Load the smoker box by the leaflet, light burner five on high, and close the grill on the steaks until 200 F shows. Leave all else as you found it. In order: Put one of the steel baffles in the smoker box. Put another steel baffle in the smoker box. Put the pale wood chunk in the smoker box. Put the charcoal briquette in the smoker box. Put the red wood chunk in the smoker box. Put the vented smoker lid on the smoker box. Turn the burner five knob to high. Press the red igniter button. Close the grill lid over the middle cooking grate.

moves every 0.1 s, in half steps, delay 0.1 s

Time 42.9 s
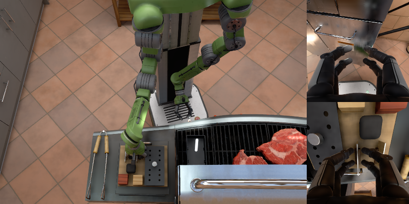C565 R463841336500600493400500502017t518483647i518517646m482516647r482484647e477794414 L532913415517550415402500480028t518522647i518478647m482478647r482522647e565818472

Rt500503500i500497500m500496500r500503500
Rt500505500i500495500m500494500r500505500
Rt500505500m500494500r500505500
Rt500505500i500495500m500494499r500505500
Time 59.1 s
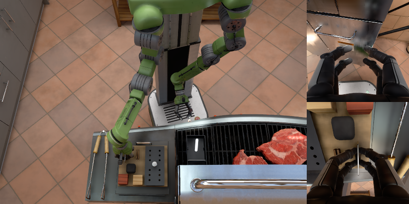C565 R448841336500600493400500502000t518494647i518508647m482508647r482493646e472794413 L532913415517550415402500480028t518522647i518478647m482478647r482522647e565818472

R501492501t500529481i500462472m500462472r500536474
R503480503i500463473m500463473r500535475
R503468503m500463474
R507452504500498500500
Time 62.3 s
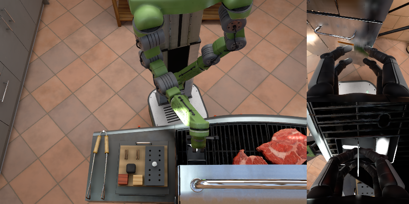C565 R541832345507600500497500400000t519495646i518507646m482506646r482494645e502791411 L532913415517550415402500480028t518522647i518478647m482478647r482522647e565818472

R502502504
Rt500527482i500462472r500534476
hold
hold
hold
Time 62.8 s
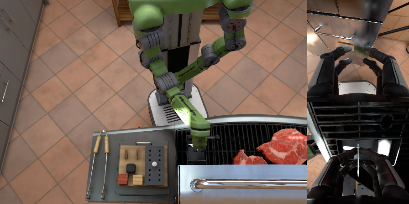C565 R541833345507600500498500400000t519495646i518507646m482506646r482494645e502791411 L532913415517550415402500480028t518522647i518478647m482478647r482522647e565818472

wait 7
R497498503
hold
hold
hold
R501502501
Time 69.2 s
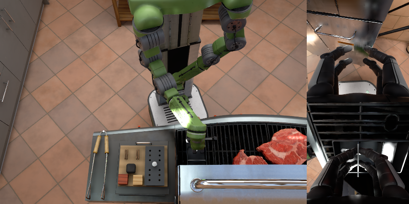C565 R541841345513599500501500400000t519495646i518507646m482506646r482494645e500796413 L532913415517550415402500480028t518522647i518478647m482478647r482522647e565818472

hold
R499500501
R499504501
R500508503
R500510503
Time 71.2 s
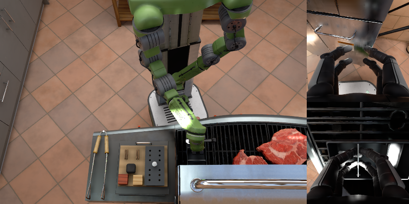C565 R541847346513599500501500400000t519493647i518510647m482509646r482492646e500799414 L532913415517550415402500480028t518522647i518478647m482478647r482522647e565818472

R499496501t500498499i500501499m500501499r500498499
R500494503t500492500i500506500m500506500r500493500
R501492501t500487501i500512501m500513501r500487501
R501484501t500484501i500516501m500517501r500483502
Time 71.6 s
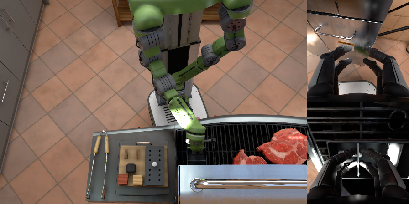C565 R541846346513599500501500400010t519487646i518513646m482512646r482488645e500798414 L532913415517550415402500480028t518522647i518478647m482478647r482522647e565818472

R500472500t500483500i500518500m500518500r500482501
R497452500t500484500i500517500m500517500r500483500
R493436496500504497500i500511500m500511500
R481428485498514493500
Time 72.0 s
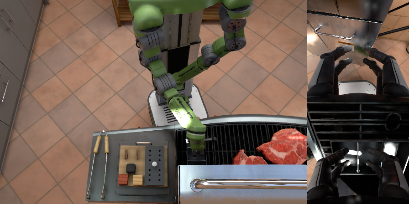C565 R541839345513599500501500400052t519466647i518534647m482533647r482467647e500794413 L532913415517550415402500480028t518522647i518478647m482478647r482522647e565818472

R471426473497526486500
R465426467496532483500
R462428468496534483500
R459430468496534483500e478478488
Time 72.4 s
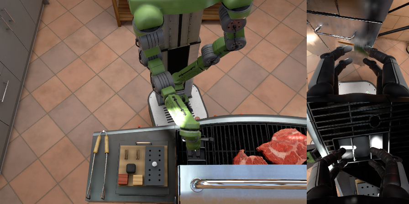C565 R535824339522597494482498402058t519463647i518537647m482537647r482463646e496787411 L532913415517550415402500480028t518522647i518478647m482478647r482522647e565818472

R458434469496532483500
R454442471496532483500
R445450474495534485500
R434462477497536492500e474498498
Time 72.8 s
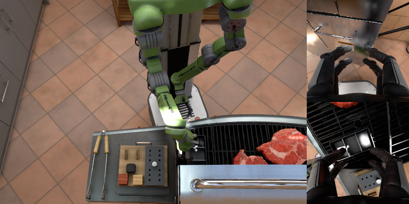C565 R526811332532594486459500409058t519463647i518537647m482537647r482463646e491784410 L532913415517550415402500480028t518522647i518478647m482478647r482522647e565818472

R424472482498536496500e476504497
R414484484500536500500e476504500
R410496485500538500500e473506505 Le500498500
R412508484499538501500e476510505 Le499496499
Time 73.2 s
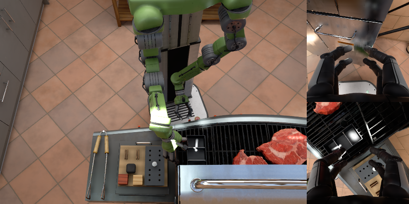C565 R509806328530593477437501422058t519463647i518537647m482537647r482463646e485785411 L532913415517550415402500480028t518522647i518478647m482478647r482522647e566819472

R416516479499538501500e479514502 Le497496500
R425520475499538501500
R435526473497538500500
R441534470497538500500
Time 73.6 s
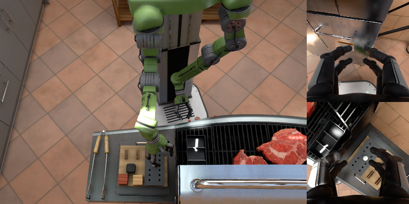C565 R492810323522593469418501442058t519463647i518537647m482537647r482463646e481788410 L532913415517550415402500480028t518522647i518478647m482478647r482522647e565818472

R445538465494536500500
R446540464494536500500
R448542462494538500500
R448542462494538500500
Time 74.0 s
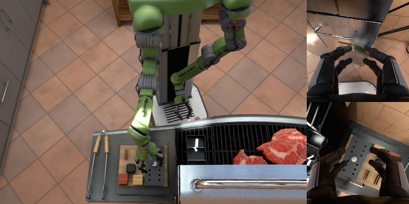C565 R480818315514592463406500465058t519463647i518537647m482537647r482463646e479792409 L532913415517550415402500480028t518522647i518478647m482478647r482522647e565818472

R449540461494538500500
R452540464494536500500
R458534466494532500500
R468526476496524502500
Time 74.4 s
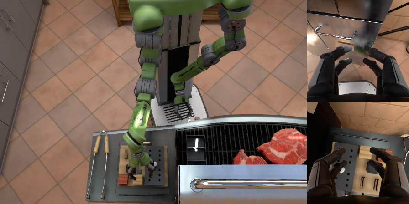C565 R469827307504591458400500491058t519463647i518537647m482537647r482463646e477794405 L532913415517550415402500480028t518522647i518478647m482478647r482522647e565818472

R478518485497516500500
R491508495497508500500
hold
hold
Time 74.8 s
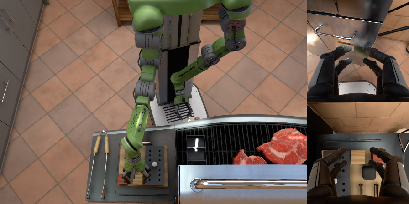C565 R464830304500590456400501501058t519463647i518537647m482537647r482463646e476795404 L532913415517550415402500480028t518522647i518478647m482478647r482522647e565818472

hold
R501498501
hold
hold
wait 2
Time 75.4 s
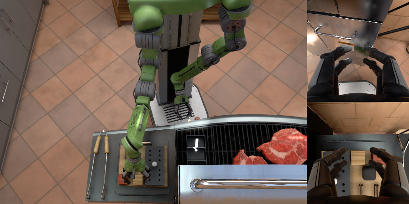C565 R465830304500590456400500501058t519463647i518537647m482537647r482463646e476795404 L532913415517550415402500480028t518522647i518478647m482478647r482522647e565818472

hold
R503496503
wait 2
R503498503
hold
R501500501
R501510496
R501522490501502501500
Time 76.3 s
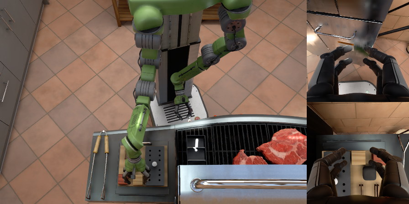C565 R465831303500590456400500501058t519463647i518537647m482537647r482463646e477795404 L532913415517550415402500480028t518522647i518478647m482478647r482522647e565818472

R500530489
R500534492
R500528497
R501520501
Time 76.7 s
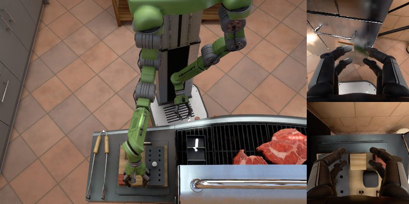C565 R465838301499590457400500502058t519463647i518537647m482537647r482463646e477796403 L532913415517550415402500480028t518522647i518478647m482478647r482522647e565818472

R502510504
hold
hold
hold
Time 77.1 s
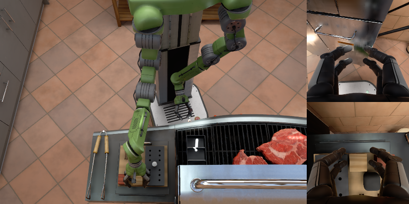C565 R465839301499590457400500502058t519463647i518537647m482537647r482463646e477797403 L532913415517550415402500480028t518522647i518478647m482478647r482522647e565818472

Rt500503500i500497500m500497500r500503500
Rt500505500i500495500m500495500r500505500
Rt500506500i500495500m500495500r500505500
Rt500505500i500495500m500495500r500505500
Rt500501500i500499500m500499500r500501500
Rt500506499i500492499m500492499r500508499
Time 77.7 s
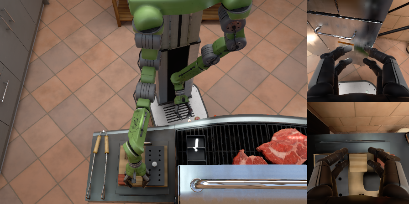C565 R465839301499590457400500502046t519470647i518531647m482531647r482468647e477797403 L532913415517550415402500480028t518522647i518478647m482478647r482522647e565818472

R503496503t500511497i500485496m500485496r500515497
R501484501t500514496i500481495m500480495r500520495
R503466503t500496501i500504501m500499500r500502500
R506444505497500500500m500499500
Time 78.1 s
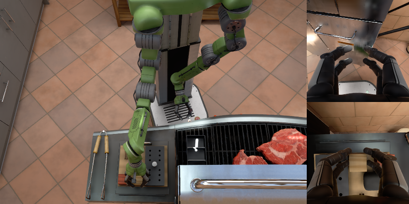C565 R465838301499590457400500502019t519482644i518516643m482529646r482470646e477796403 L532913415517550415402500480028t518522647i518478647m482478647r482522647e565818472

R513432512m500498500
R534426531500498500500r500503500e512488508 Le500498500
R556432549503498500500m500496500
R572440561506500500500r500504500
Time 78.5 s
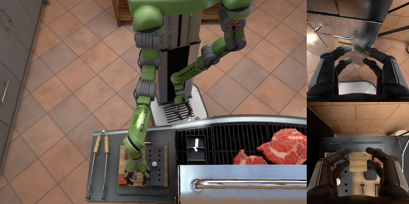C565 R469824305499590456400500501040t519472647i518528646m482531647r482469647e479794406 L532913415517550415402500480028t518522647i518478647m482478647r482522647e565818472

R576446565508500500500m500495500r500504499
R579448565m500495499r500505499
R579450562506498500500
R584454559507498498500m500495499r500505499e526480522
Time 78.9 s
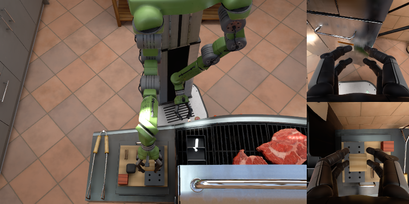C565 R485813317499591459400500501041t519472647i518528646m482530647r482470647e485790413 L532913415517550415402500480028t518522647i518478647m482478647r482522647e565818472

R591462554508500500500m500494499r500506499e530490512 Le500498500
R599474543506500500500e531490507
R605484534e534490507
R610494528m500494498r500507498e536490506
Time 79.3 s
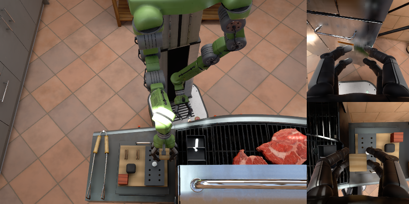C565 R503807327499592461400500501041t519472647i518528646m482530647r482470647e491788416 L532913415517550415402500480028t518522647i518478647m482478647r482522647e564818472

R607508528m500493498e534498507
R599526534499498499500e529512519
R588542546r500507498
R572558558496500499500m500492498
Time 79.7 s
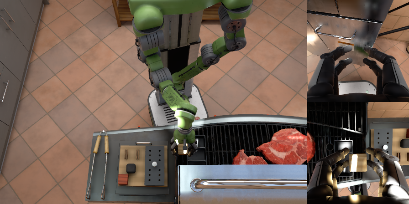C565 R525810333499592461400499500041t519472647i518528646m482530647r482470647e497790419 L532913415517550415402500480028t518522647i518478647m482478647r482522647e565818472

R556566563493500499500r500508498
R544570562493498499500r500508499
R536564555494498500500
R527552544497500500500m500492499r500509499
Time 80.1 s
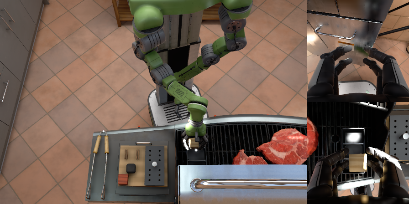C565 R536823345500590457400500500041t519472647i518528646m482530646r482470647e496798431 L532913416517550415402500480028t518522647i518478647m482478647r482522647e565818472

R520534529499500499500
R511518515499500499500m500491499
Rr500509498
Rm500490498r500510498
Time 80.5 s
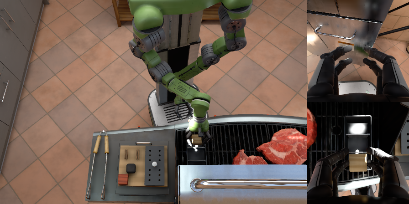C565 R540830350500590455400500500041t519472647i518528646m482530647r482470647e495801434 L532913415517550415402500480028t518522647i518478647m482478647r482522647e565818472

hold
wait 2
Rm500489497
R499500501r500511497
hold
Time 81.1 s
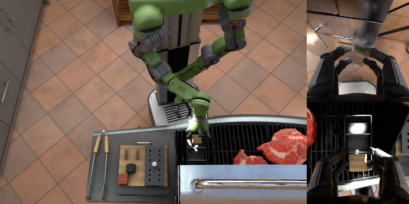C565 R540830350500590456400500500041t519472647i518528646m482530647r482470647e495801434 L532913415517550415402500480028t518522647i518478647m482478647r482522647e565818472

hold
R499498501m500489497
hold
R499508501m500488497r500512497
R500526503
R500538503501500499500
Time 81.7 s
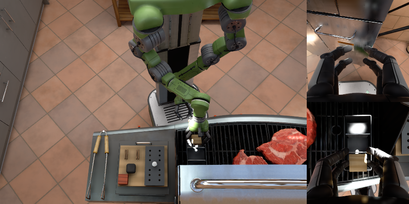C565 R539831349500590456400500500041t519472647i518528646m482530646r482470647e494802434 L532913416517550415402500480028t518522647i518478647m482478647r482522647e565818472

R500542503
R499538501
R500530503m500487497r500513497
R501518501
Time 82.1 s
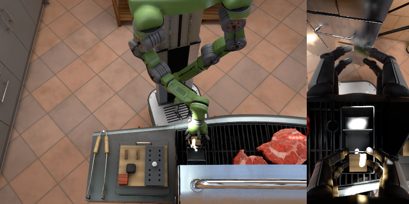C565 R539840350500590456400500500041t519472647i518528646m482530646r482470647e493804436 L532913415517550415402500480028t518522647i518478647m482478647r482522647e565818472

hold
hold
hold
R499498501t500494500i500506500m500492498r500508498
R499496501t500489500i500511500m500499499r500501499
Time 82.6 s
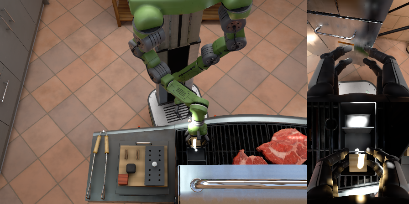C565 R539841350500590456400500500043t519470647i518529647m482530646r482470647e493804436 L532913416517550415402500480028t518522647i518478647m482478647r482522647e565818472

Rm500500499r500500499
R500496503m500502499r500499499
R500496503m500503500r500497499
Rm500504500r500496500
